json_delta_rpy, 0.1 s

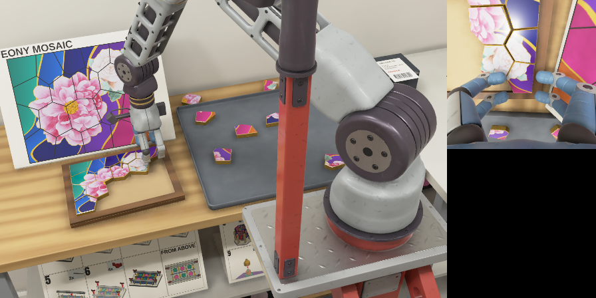R 700 354 30, 1 0 -100, 100 8 1, 44, tips 18 -30 130, 18 30 131, -18 30 131, -18 -30 131. Base. Camera -400 414 903, 76 -17 -63, -25 -97 -4

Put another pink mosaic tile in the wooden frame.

{"arm": {"position": {"x": 1.3, "y": -19.1, "z": 4.2}, "rotation": {"roll": 0.0, "pitch": -0.1, "yaw": 5.1}}}
